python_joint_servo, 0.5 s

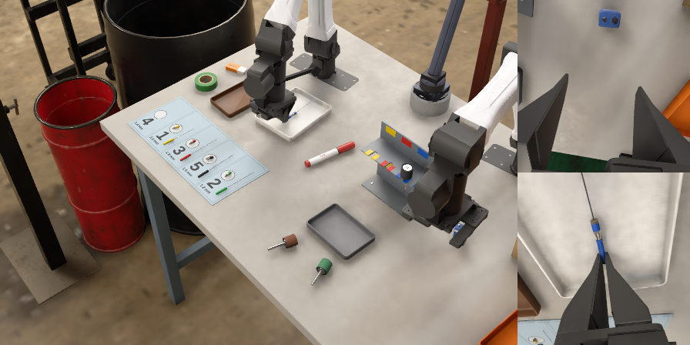R joints 12 2 126 48 91 14, 288 -243 17, 7 -1 -100, 3 100 0, 5. L joints 1 27 73 82 91 0, 399 298 116, -3 1 -100, 1 100 1, 75. Camera 1280 662 1175, -49 -50 -71, -68 74 -5
right.servo_j([0.216, 0.042, 2.198, 0.832, 1.594, 0.250])
right.gripper.move(0.005)
left.servo_j([0.013, 0.469, 1.271, 1.433, 1.583, -0.002])
left.gripper.move(0.075)

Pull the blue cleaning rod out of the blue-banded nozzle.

right.servo_j([0.215, 0.039, 2.182, 0.851, 1.594, 0.248])
right.gripper.move(0.002)
left.servo_j([0.068, 0.423, 1.262, 1.406, 1.521, 0.038])
left.gripper.move(0.070)
